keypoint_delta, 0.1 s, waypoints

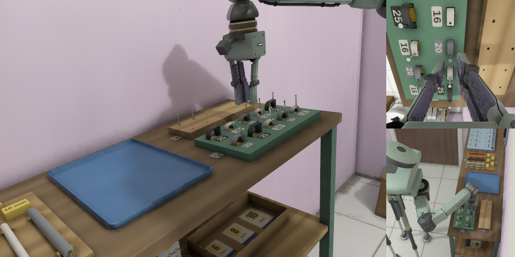R 108 192 729, 0 100 0, -69 0 72, 20. Base. Camera 268, -4 33 94, 99 13 0

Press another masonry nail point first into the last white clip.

R475488509501500499501500500 B500500500
